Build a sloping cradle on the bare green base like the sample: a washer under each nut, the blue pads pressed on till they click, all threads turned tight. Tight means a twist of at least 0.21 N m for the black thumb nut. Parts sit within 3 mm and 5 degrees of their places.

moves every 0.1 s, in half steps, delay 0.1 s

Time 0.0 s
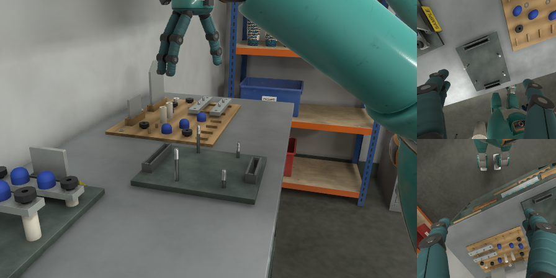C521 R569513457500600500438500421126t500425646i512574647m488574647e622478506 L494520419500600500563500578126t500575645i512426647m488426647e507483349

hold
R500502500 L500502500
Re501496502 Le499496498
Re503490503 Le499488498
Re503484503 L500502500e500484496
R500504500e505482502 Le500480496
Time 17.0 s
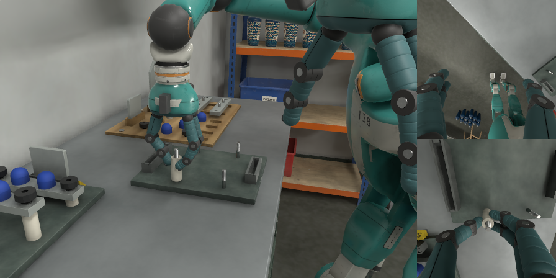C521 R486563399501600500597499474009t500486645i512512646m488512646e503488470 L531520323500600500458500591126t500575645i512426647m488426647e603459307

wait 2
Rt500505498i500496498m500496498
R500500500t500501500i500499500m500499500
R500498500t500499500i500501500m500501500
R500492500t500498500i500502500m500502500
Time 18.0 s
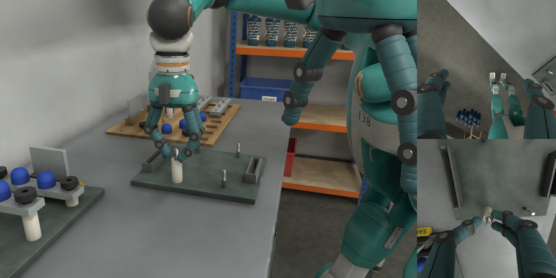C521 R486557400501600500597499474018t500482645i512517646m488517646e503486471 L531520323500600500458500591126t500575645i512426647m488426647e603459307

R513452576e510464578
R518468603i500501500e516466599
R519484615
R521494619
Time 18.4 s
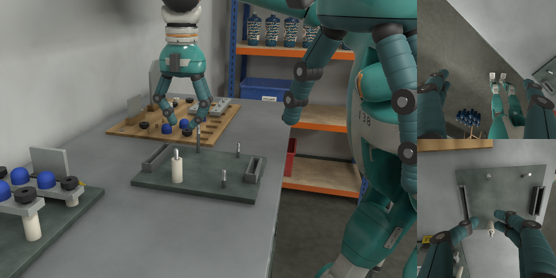C521 R489548418500600499597499474026t500478645i512521646m488521646e505478487 L531520323500600500458500591126t500575645i512426647m488426647e603459307

R515498620
R507500622
R497500620
R486500621e558498590
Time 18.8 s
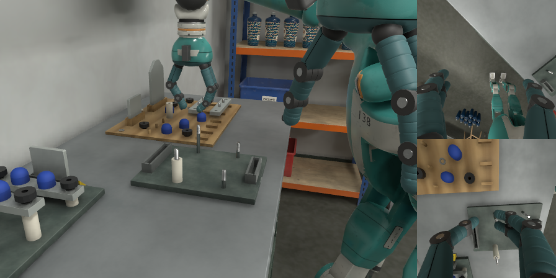C521 R491548445500600499597499474026t500478645i512521646m488521646e514478513 L531520323500600500458500591126t500575645i512426647m488426647e603459307

R476502619e559498578
R467500617e553500563
R456502613e547502550
R450502610
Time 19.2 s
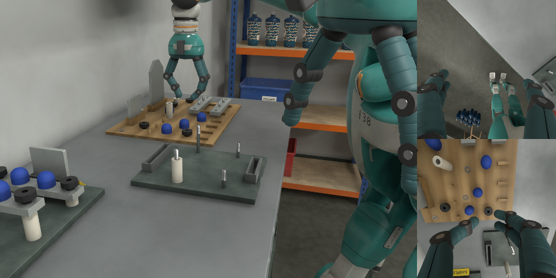C521 R485548471501600499597499474026t500478645i512521646m488521646e526478530 L531520323500600500458500591126t500575645i512426647m488426647e603459307

R449508604501498502500
R451512598
R460522580
R469532563
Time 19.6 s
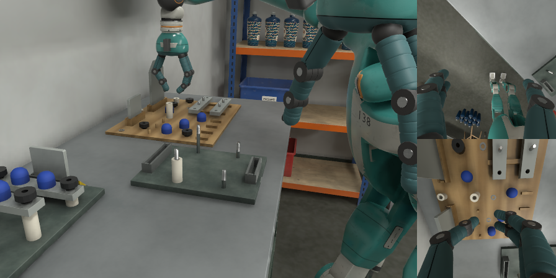C521 R474550493500600499597500475026t500478645i512521646m488521646e533479537 L531520323500600500458500591126t500575645i512426647m488426647e603459307

R480534537
R490532516
R496520506
hold
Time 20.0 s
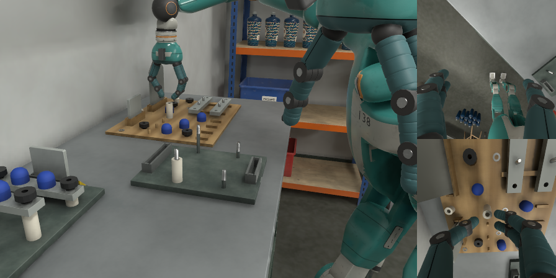C521 R470557501500600499597500475026t500478645i512521646m488521646e533480538 L531520323500600500458500591126t500575645i512426647m488426647e603459307

hold
hold
R500516500
R500532500502502499500
R500536500
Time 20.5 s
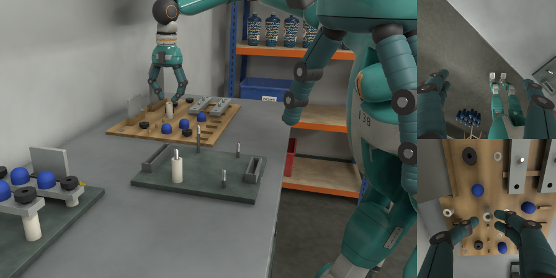C521 R470560501500600500597500475026t500478645i512521646m488521646e533480538 L531520323500600500458500591126t500575645i512426647m488426647e603459307

R500530500500500500500
R500518500
hold
hold
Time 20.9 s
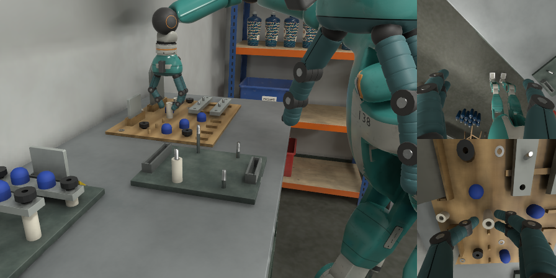C521 R470565501500600500597500474026t500478645i512521646m488521646e531482537 L531520323500600500458500591126t500575645i512426647m488426647e603459307

hold
Rt500504500i500495500m500496500
hold
Rt500504500m500496500
Rt500504500i500495500m500495500
Rt500504500i500495500
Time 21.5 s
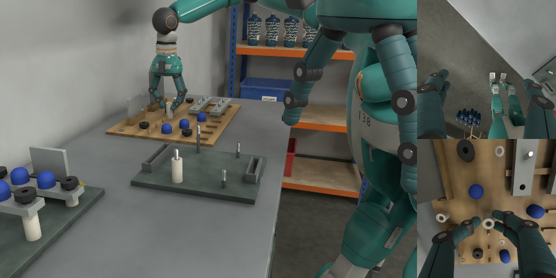C521 R470565501500600500597500474019t500481645i512517646m488518646e531482537 L531520323500600500458500591126t500575645i512426647m488426647e603459307

Rt500504500i500496500m500495500
Rt500503499i500498499m500498499
Rt500507497i500495498m500495498
Rt500512495i500491496m500491496
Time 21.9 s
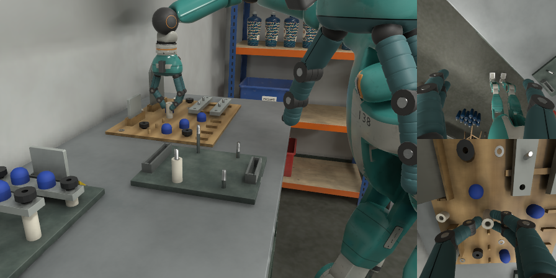C521 R470565501500600500597500474013t500484645i512514647m488515647e531482537 L531520323500600500458500591126t500575645i512426647m488426647e603459307

Rt500511495
R502488499t500511496i500491497m500490497
R502468499
R503446492
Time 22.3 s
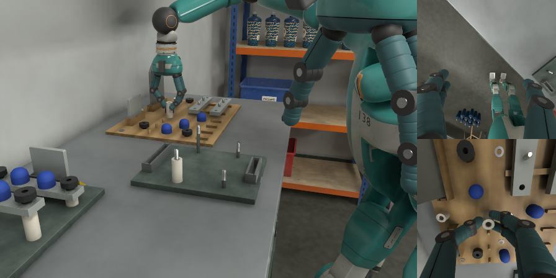C521 R470564501500600500597500474010t500486644i512512646m488514646e532482537 L531520323500600500458500591126t500575645i512426647m488426647e603459307

R505428479i500493497m500490496
R515426454
R528436421
R537454395e479484475
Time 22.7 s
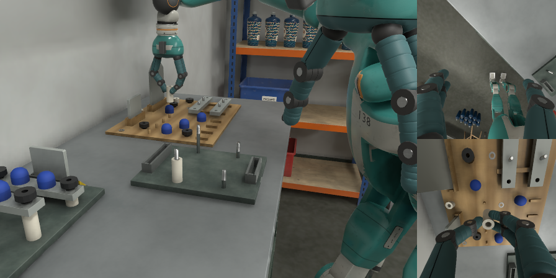C521 R472550496500600500597500474010t500486645i512512646m488514646e533479537 L531520323500600500458500591126t500575645i512426647m488426647e603459307

R541476384
R542490378
R542498378
R541500381498500501500
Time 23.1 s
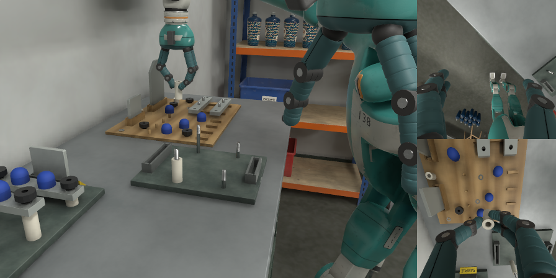C521 R481543471500600501597500474010t500486645i512512646m488514646e526477530 L531520323500600500458500591126t500575645i512426647m488426647e603459307

R541502381e451494433
R537502395e457488427
R531502409e464492433
R524504428
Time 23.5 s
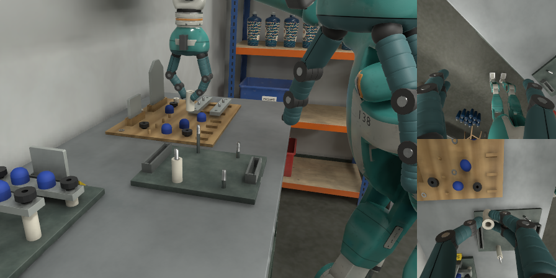C521 R490543445500600500597500474010t500486645i512512646m488514646e516475515 L531520323500600500458500591126t500575645i512426647m488426647e603459307

R519506448
R512506470
R505504488
hold
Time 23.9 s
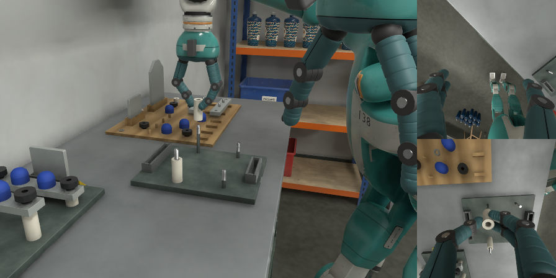C521 R495544433500600500597500474010t500486645i512512646m488514646e511475506 L531520323500600500458500591126t500575645i512426647m488426647e603459307

R498500501
hold
R500504500
R500508500497498499500
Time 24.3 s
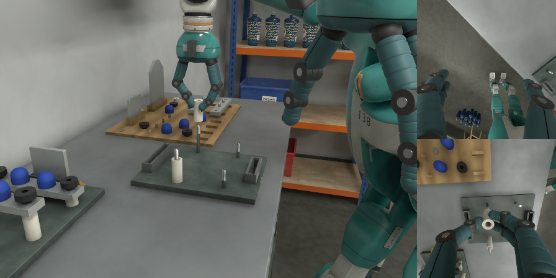C521 R495544433500600500597500474010t500486645i512512646m488514646e511476506 L531520323500600500458500591126t500575645i512426647m488426647e603459307

R498510501
R498510501497500499500
R498510501
R500510500
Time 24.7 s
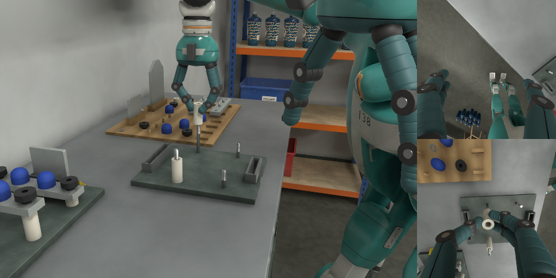C521 R494546433500600498597499475010t500486645i512512646m488514646e511477506 L531520323500600500458500591126t500575645i512426647m488426647e603459307

R500510500
R500512500
R500512500
R500508500i500494498
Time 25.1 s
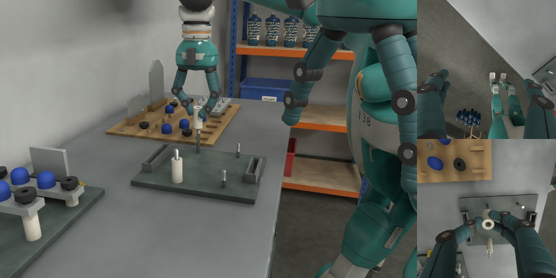C521 R494549433501600498597499475010t500486645i512512646m488514646e511478506 L531520323500600500458500591126t500575645i512426647m488426647e603459307

hold
hold
R500502500
R500512500t500507497i500497499m500493497
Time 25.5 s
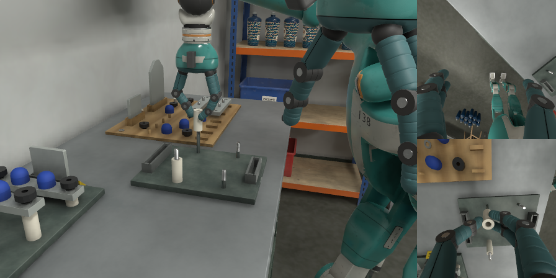C521 R494550433501600498597499475010t500486645i512512646m488514646e510478506 L531520323500600500458500591126t500575645i512426647m488426647e603459307

R500526500
R500538500
R500544500i500496499
R500542500
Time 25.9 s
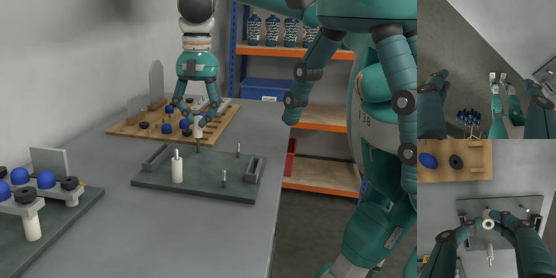C521 R494555433501600498597499475010t500486645i512512646m488514646e510480506 L531520323500600500458500591126t500575645i512426647m488426647e603459307

R500534500
R500524500e497504495
R498516501
R500508500
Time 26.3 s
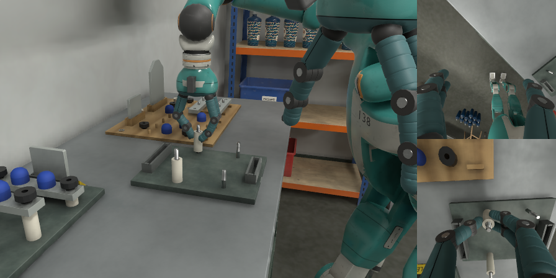C521 R495563433501600498597499475010t500486645i512513646m488514646e509483505 L531520323500600500458500591126t500575645i512426647m488426647e603459307

R500506500
hold
hold
Rt500505498i500496499m500494498
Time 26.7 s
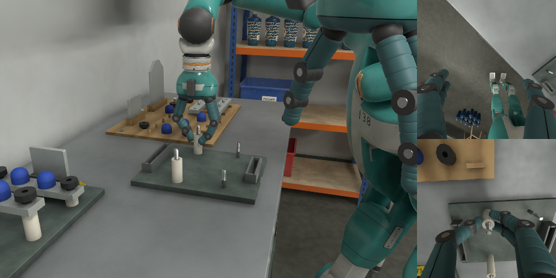C521 R494564433501600498597499475010t500486645i512513646m488514646e508484504 L531520323500600500458500591126t500575645i512426647m488426647e603459307

R500500500t500502499i500499499m500498499
R500498500t500499500i500501500m500501500
R500492500t500498500i500502500m500502500
R500476500t500497500i500504500m500503500
R498458501500504500500t500496500i500505500m500504500
R496446506500524500500t500495500i500507500m500505500
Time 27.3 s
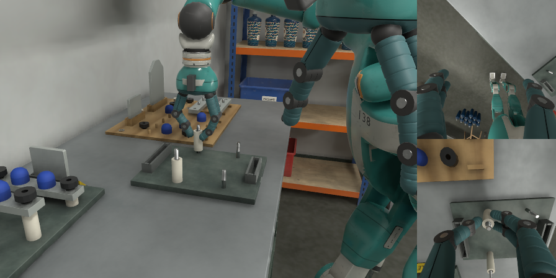C521 R494560433501600498597499475016t500483645i512515646m488517646e509483505 L531520323500600500458500591126t500575645i512426647m488426647e603459307

R490446516500548500500t500495500
R479454535500568500500
R466464553502580499500e523480538
R460482567502586499500e525486541
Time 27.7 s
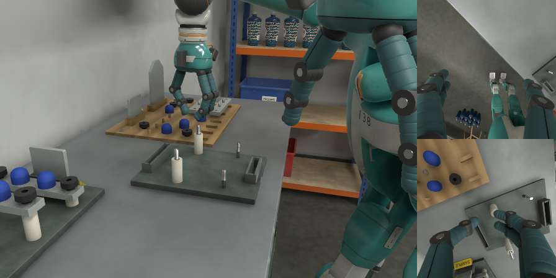C521 R491549438500600498579499438026t500478645i512521646m488521646e512478509 L531520323500600500458500591126t500575645i512426647m488426647e603459307

R457496571501588502500e525496541
R454500574501590502500e521498539
R453498572502588499500
R453502572502590499500
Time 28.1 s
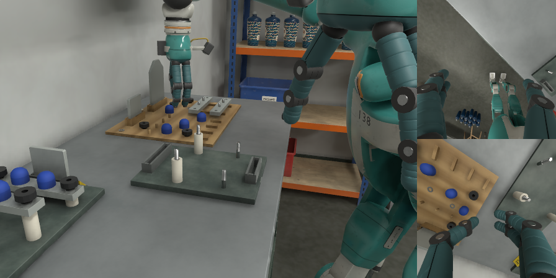C521 R481548454499600499523499403026t500478645i512521646m488521646e517476518 L531520323500600500458500591126t500575645i512426647m488426647e604459307

R455500571500590500500
R456500573500590500500t500499500
R456500573502590499500
R454502574502590499500e509498509
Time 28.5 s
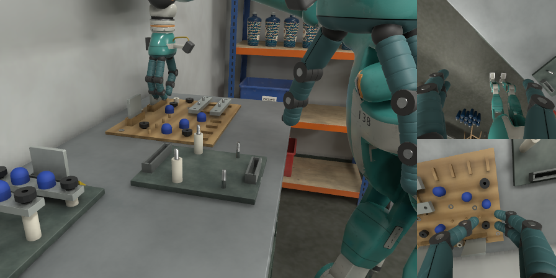C521 R471548470499600500455499411027t500478645i512521646m488521646e521478525 L531520323500600500458500591126t500575645i512426647m488426647e603459307

R455500571501588502500
R454498570501588502500
R453500572500590500500
R453500572500590500500
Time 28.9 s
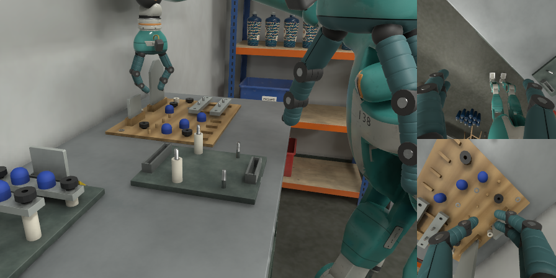C521 R460548486500600500409500459027t500477645i512521646m488521646e523478527 L531520323500600500458500591126t500575645i512426647m488426647e603459307

R455502571503588501500
R460512567503586501500
R463526561500578500500e485508487
R472546543500546500500
